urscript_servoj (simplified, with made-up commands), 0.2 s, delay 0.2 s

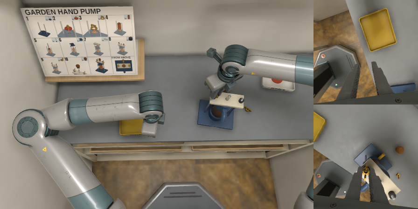R joints 119 23 -110 101 -64 79 43, 573 -75 1044, -1 0 -100, 46 -89 0, 17. L joints 103 44 -88 129 105 -93 -14, 450 179 1009, 0 0 -100, 98 -18 0, 31. Torso joints 653. Base. Camera 208 165 1916, 35 -1 -94, -2 -100 0
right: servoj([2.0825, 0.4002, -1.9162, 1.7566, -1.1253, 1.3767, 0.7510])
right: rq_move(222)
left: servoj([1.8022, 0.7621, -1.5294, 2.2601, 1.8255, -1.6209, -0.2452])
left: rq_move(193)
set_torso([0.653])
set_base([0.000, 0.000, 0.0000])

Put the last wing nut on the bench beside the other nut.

right: servoj([2.1058, 0.4381, -1.8940, 1.7301, -1.1102, 1.4259, 0.6552])
right: rq_move(239)
left: servoj([1.8026, 0.7614, -1.5293, 2.2607, 1.8257, -1.6209, -0.2440])
set_base([0.000, 0.000, 0.0002])
